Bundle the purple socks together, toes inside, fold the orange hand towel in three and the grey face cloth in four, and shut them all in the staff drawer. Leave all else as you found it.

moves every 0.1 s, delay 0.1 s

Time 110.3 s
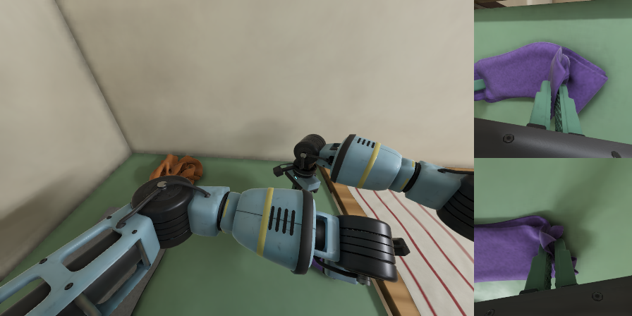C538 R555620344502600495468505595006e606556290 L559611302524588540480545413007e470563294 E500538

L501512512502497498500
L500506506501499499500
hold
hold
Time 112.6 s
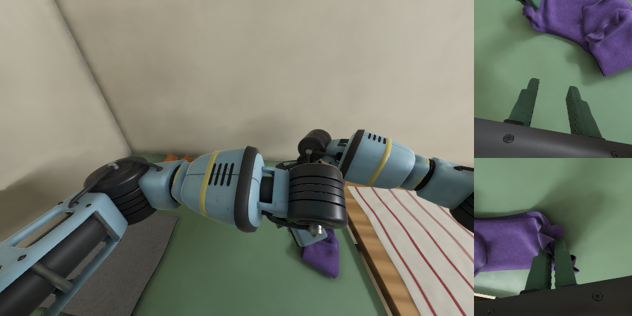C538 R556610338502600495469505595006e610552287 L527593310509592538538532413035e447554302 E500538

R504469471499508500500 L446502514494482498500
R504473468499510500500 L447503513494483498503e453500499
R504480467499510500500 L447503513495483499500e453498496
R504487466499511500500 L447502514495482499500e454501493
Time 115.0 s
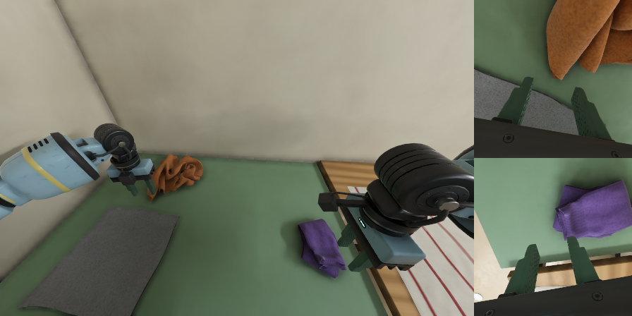C538 R560586287500600495506505600036e632541266 L420610343501600500599499512049e380560278 E500538

R501460511
R501474507 L500500500
R500487504
hold
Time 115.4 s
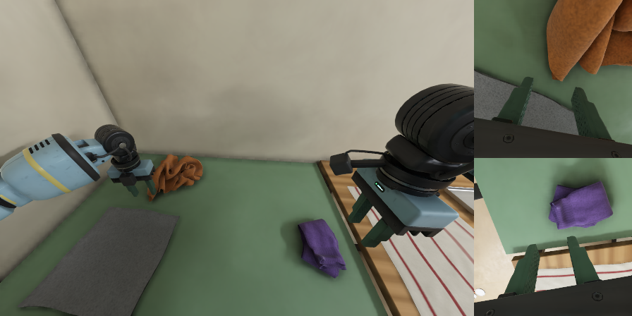C538 R560573291500600495506505600036e630536268 L420610343501600500599499512049e380560278 E500538

hold
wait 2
L503504504
L505510507500500501500
L505516507
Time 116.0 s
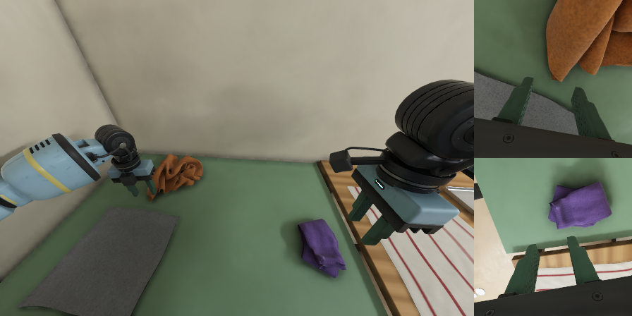C538 R560573291500600495506505600036e630536268 L421611344501600500599499512049e381561279 E500538

L504519505
L502519503
L501516501
L500509500
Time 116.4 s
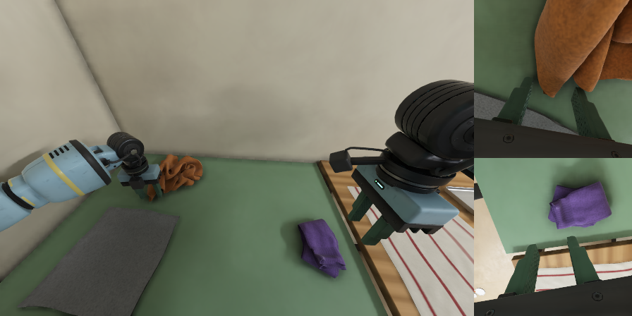C538 R560573291500600495506505600036e630536268 L422619346500600500599500512049e383564280 E500538

hold
hold
L500500500500500500460
L500500500500500500460
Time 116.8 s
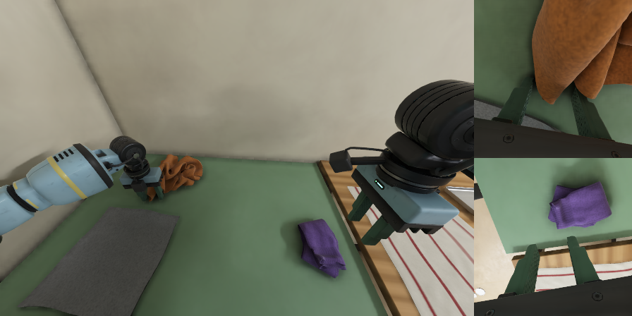C538 R560573291500600495506505600036e630536268 L422620346500600500599500512042e383565280 E500538

L500500500500500500460
L500500500500500500472
hold
hold
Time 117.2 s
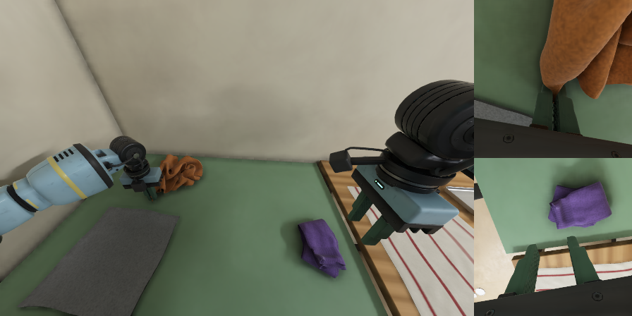C538 R560573291500600495506505600036e630536268 L422620346500600500599500512003e383565280 E500538

hold
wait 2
L500488499502499500500
L500475498505498499500
L500461498508496498500
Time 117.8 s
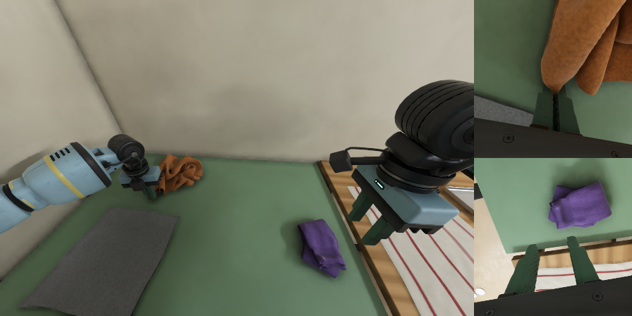C538 R560573291500600495506505600036e630536268 L422615346500600504599499514003e381563278 E500538

R499499501500501501500 L500452498510495498500
R492496507503504505500 L499446499512495498500
R483493514507508510500 L499445501512494498500
R479492517509510513500 L499446504511494498500e492480494
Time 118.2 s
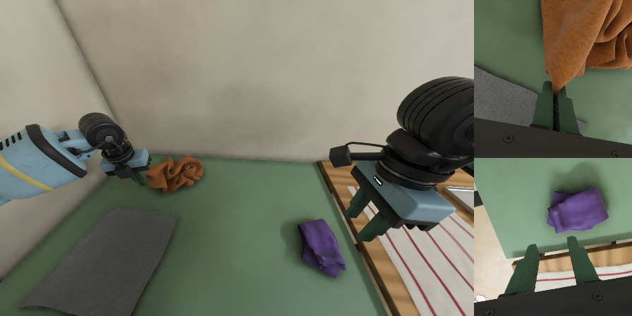C538 R556571294492600500512501599036e630536268 L422593346502598521598493521003e375556274 E500538

R479492518509511513500 L499447505511494498500e494479496
R479491518509511513500e503498497 L499446505512494498500
R478490518509511514500 L500445505512494498500
R479490518510511514500 L502445506512494498500
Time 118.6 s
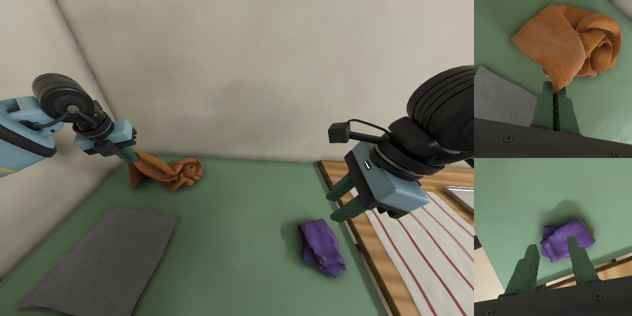C538 R547567302474595516529492595036e631536267 L422569348502593538595486527003e374547273 E500538

R480491519510511513500 L505448507512494498500
R480490519509510513500 L508450507512494498500
R479490518509510514500 L512452507512494497500
R480490518509511514500 L517453508512494496500
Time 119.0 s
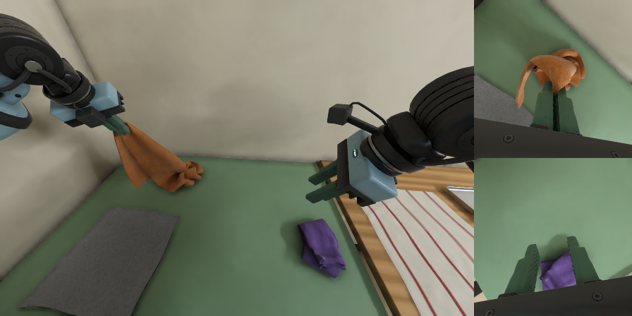C538 R538563310460585534546486588036e630537268 L425547350501584554592477533003e376540275 E500538

R481489518509511513500 L522455508512495495500
R481489518509510513500 L527456509513495494500
R480489518510510513500 L531458509513495493500
R481489518510511513500 L535460510513495493500
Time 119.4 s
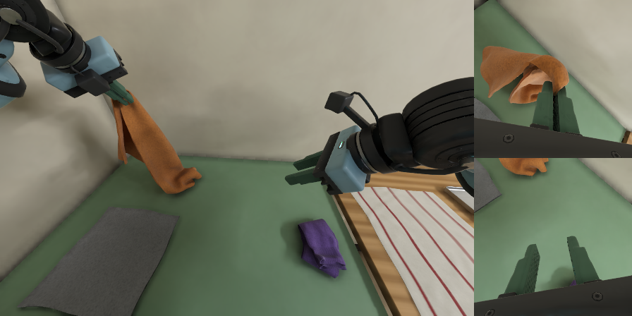C538 R530558318452570552562485577036e628539271 L436528354503573568587464534003e383534281 E500538

R482489518509511514500 L538462510512495493500e524481515
R482489518509510514500 L540464510512495494500
R482489518509510513500 L541463510513495493500
R482489518509511513500e485507516 L541464510513495493500
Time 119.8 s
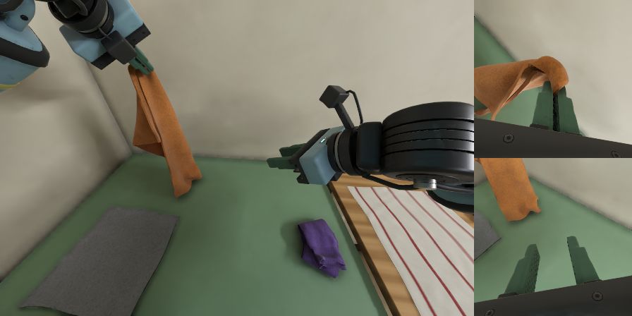C538 R522554326449552568576489565036e623543276 L453512358504559581580450533003e395526288 E500538

R483488518509511513500 L540463510513495493500
R483488518509511513500 L541462510513495493500
R484489517509510513500 L540465509512495493500
R488491513507508510500 L536474508511496494500
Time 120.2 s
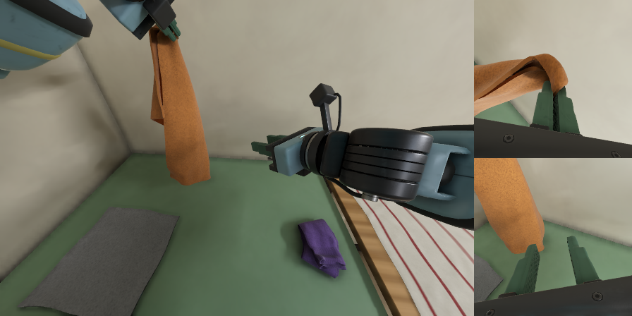C538 R514549333453533582586497551036e615548284 L471496363503544590572436529003e411518293 E500538

R492494508505506506500 L530485506510496495500
R496497504503503503500 L521501504507498497500
L515515502
L509525501
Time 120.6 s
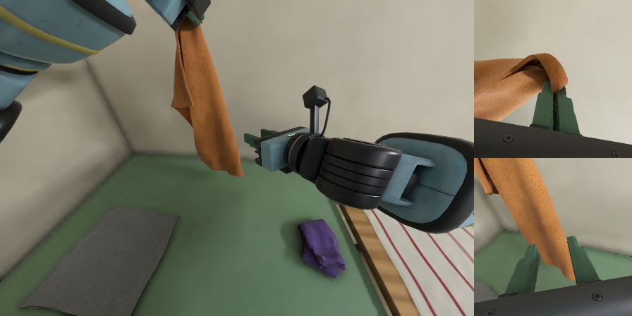C538 R512547336456526586589500546036e611550287 L481495365501534594568431525003e418518295 E500538

L507528500
L505524500
L503516500
L501508499
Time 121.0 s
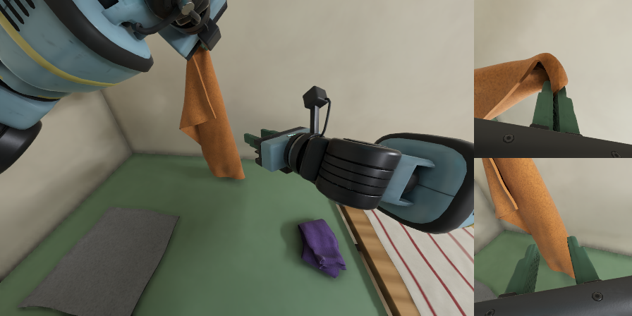C538 R512547336455526586589500546036e612550286 L483505365501534594568431525003e417524297 E500538

L500502499500500499500
hold
hold
hold
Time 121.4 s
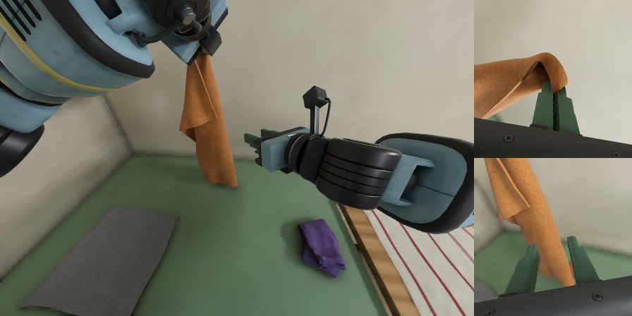C538 R512547336455526586589500546036e612550287 L483506364501535594567430525003e417524297 E500538

hold
hold
hold
hold
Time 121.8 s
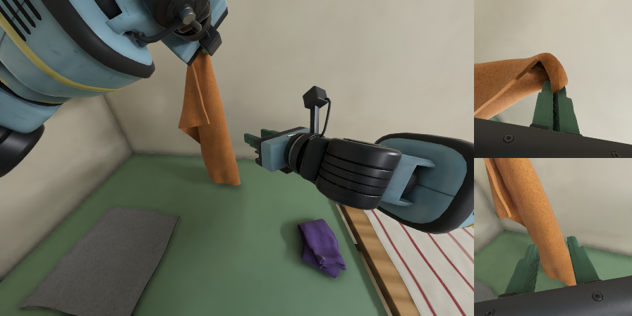C538 R512547336455526586589500546036e612550287 L483506365501535594567430525003e417524297 E500538

hold
hold
hold
hold
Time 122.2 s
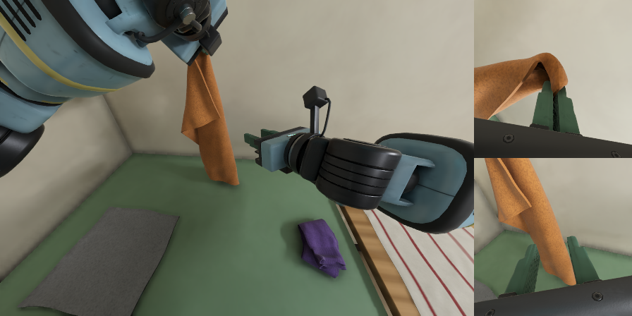C538 R512547336455526586589500546036e612550287 L483506365501535594567430525003e417524297 E500538

hold
hold
hold
hold
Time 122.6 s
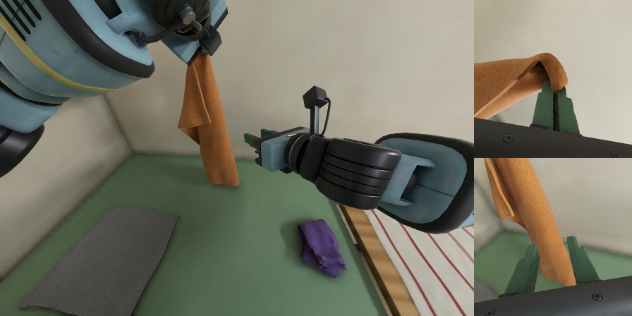C538 R512547336455526586589500546036e612550287 L483506365501535594567430525003e417524297 E500538

hold
hold
hold
hold
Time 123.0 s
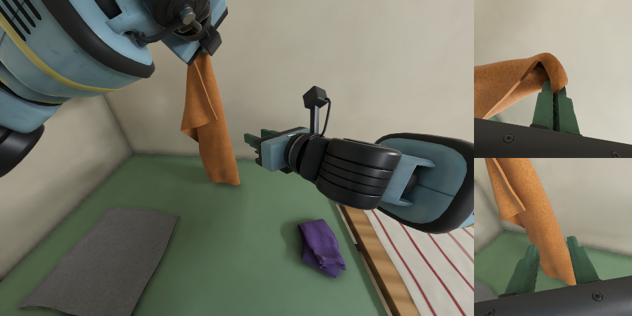C538 R512547336455526586589500546036e612550287 L483506365501535594567430525003e417524297 E500538

hold
hold
hold
hold
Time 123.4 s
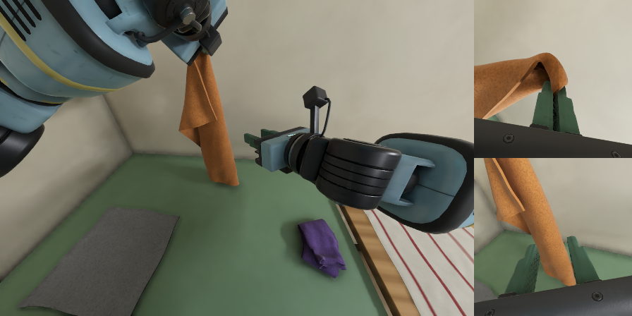C538 R512547336455526586589500546036e612550287 L483506365501535594567430525003e417524297 E500538

hold
hold
hold
hold
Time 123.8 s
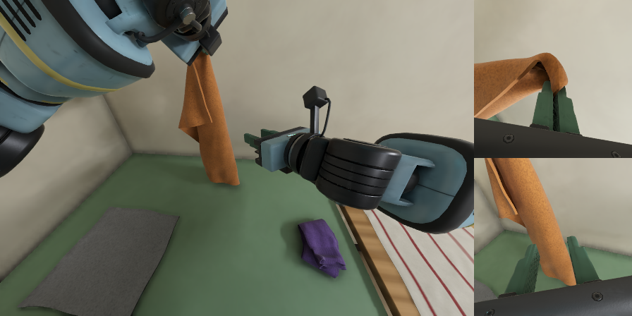C538 R512547336455526586589500546036e612550287 L483506365501535594567430525003e417524297 E500538

hold
hold
hold
hold
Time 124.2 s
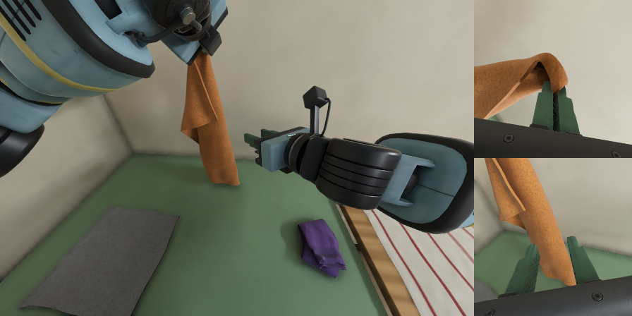C538 R512547336455526586589500546036e612550287 L483506365501535594567430525003e417524297 E500538

hold
hold
hold
hold
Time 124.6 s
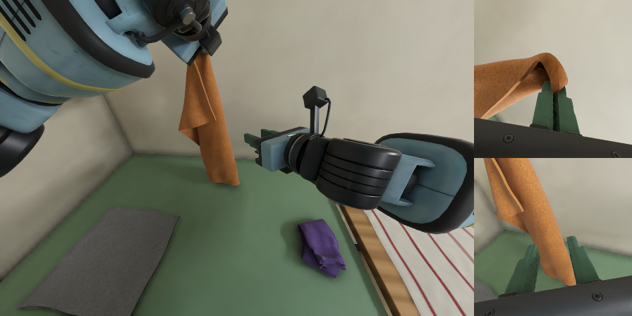C538 R512547336455526586589500546036e612550287 L483506365501535594567430525003e417524297 E500538

hold
hold
hold
hold
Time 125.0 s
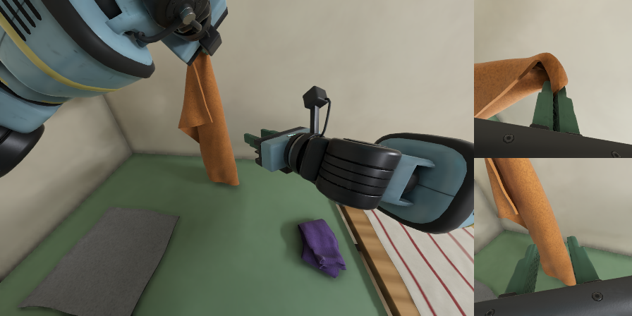C538 R512547336455526586589500546036e612550287 L483506365501535594567430525003e417524297 E500538

hold
hold
hold
hold
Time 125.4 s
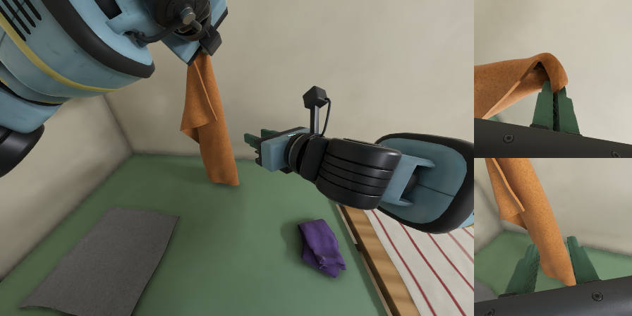C538 R512547336455526586589500546036e612550287 L483506365501535594567430525003e417524297 E500538

hold
hold
hold
hold
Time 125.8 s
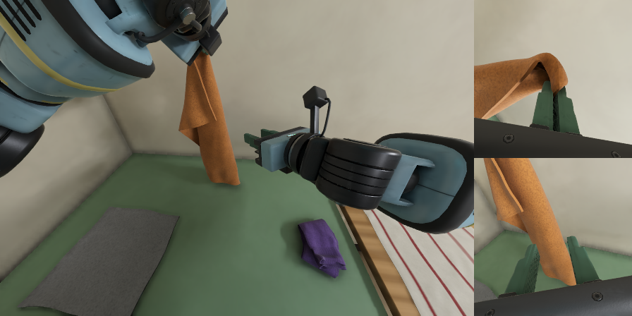C538 R512547336455526586589500546036e612550287 L483506365501535594567430525003e417524297 E500538

hold
hold
hold
hold
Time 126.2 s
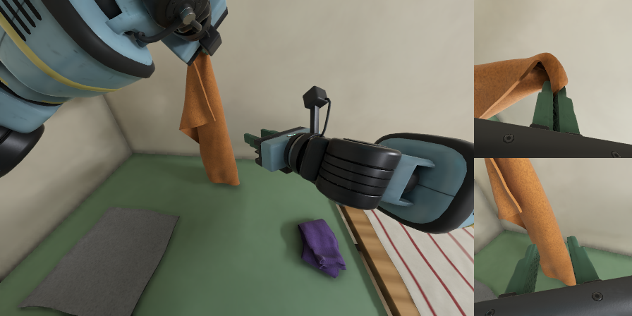C538 R512547336455526586589500546036e612550287 L483506365501535594567430525003e417524297 E500538

hold
hold
hold
hold
